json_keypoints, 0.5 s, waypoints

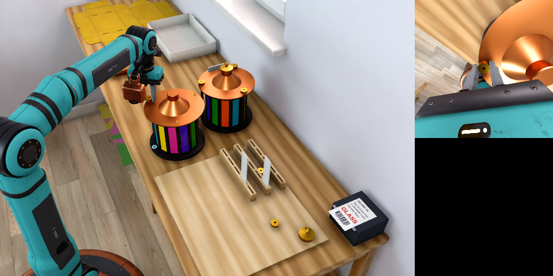R 545 291 189, 0 0 -100, 69 -72 0, 25. Camera 84 -806 1072, 39 62 -68, 83 -56 -3
{"arm": {"points": [544.7, 290.8, 309.3, 529.1, 306.9, 189.3, 560.1, 274.8, 189.3]}}

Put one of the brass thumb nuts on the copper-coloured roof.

{"arm": {"points": [544.7, 291.0, 308.0, 516.3, 300.5, 188.0, 572.8, 281.2, 187.9]}}
